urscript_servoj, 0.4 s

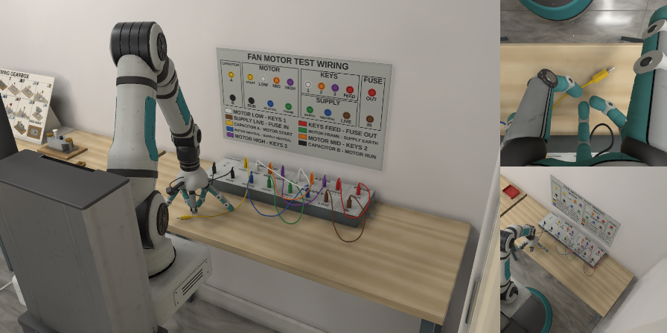R joints -23 23 124 0 33 -13, 454 169 35, 0 0 -100, 81 58 0, 17, tips 0 -16 133, 111 -36 131, 10 14 133, -9 13 133, -111 -36 130. Torso joints 604. Base. Camera -489 -626 814, 75 47 -46, 50 -86 -5
servoj([-0.4015, 0.3939, 2.1609, 0.0062, 0.5840, -0.2218])
rq_move(228)
set_thumb([0.000, -0.016, 0.133])
set_index([0.111, -0.036, 0.131])
set_middle([0.010, 0.014, 0.133])
set_ring([-0.009, 0.013, 0.133])
set_little([-0.111, -0.036, 0.130])
set_torso([0.604])
set_base([0.000, 0.000, 0.0000])

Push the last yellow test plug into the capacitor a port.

servoj([-0.4023, 0.4766, 2.1513, 0.0057, 0.5098, -0.2144])
rq_move(227)
set_index([0.113, -0.037, 0.129])
set_ring([-0.010, 0.014, 0.133])
set_little([-0.112, -0.037, 0.129])
set_base([0.000, 0.000, 0.0004])
